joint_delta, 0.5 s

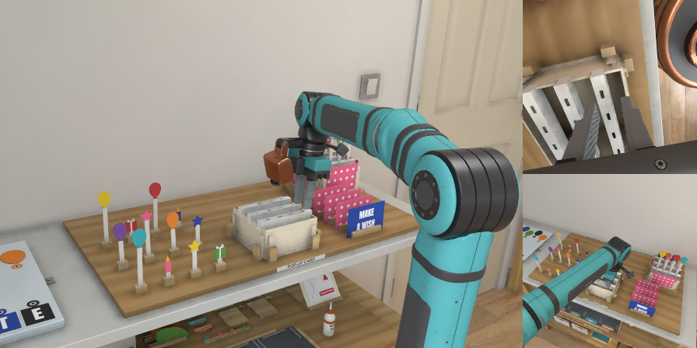R joints 40 -9 106 6 85 -107, 453 -299 130, 4 9 -99, -92 39 0, 26. Base. Camera -136 785 654, 51 -78 -35, -83 -56 4

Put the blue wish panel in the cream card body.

R657529481450476353500 B500500500
